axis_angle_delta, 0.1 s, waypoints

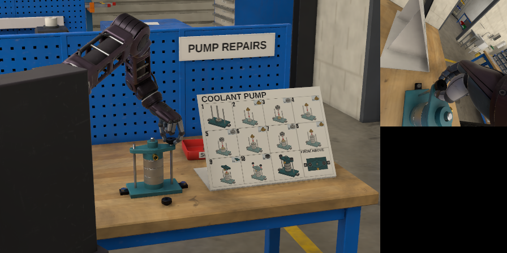R 193 -644 159, 0 0 -100, -93 -38 0, 23, tips 12 21 104, 20 57 105, 5 57 105, -8 36 47, -18 35 43. Base. Camera -1015 494 712, 67 -68 -30, -71 -70 0

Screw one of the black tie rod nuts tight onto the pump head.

position: 0.0 -0.2 0.0; rotation: -0.03 0.00 1.00 20.4; gripper: 3.1; thumb: -0.1 -0.3 0.0; index: 0.0 0.4 0.0; middle: 0.0 0.4 0.0; ring: 0.0 -0.1 0.0; little: 0.1 -0.1 0.1
base: 0.0 0.0 0.0
